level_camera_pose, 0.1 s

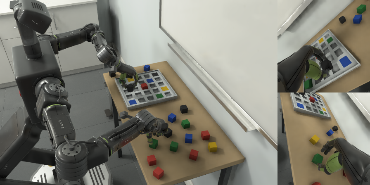R 36 855 794, 0 100 0, 46 0 89, 37, tips 15 21 124, 23 73 125, 6 72 125, -10 40 66, -22 39 60. L -76 827 1138, 0 100 -1, -96 0 -27, 25, tips 15 -28 124, 23 -68 125, 6 -68 125, -9 -41 57, -21 -41 51. Base. Camera 1669, -2 61 79, 100 3 0
R509714449500600500546500589037t500500500i500500500m500500500r500500500l500500500 L481707534500600499404500473025t500500500i500500500m500500500r500500500l500500500 B500500500

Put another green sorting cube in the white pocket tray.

Rt500501500m500499500l501500499 L478709542500600499405500470010t502481494i499510497m499509497r499500500
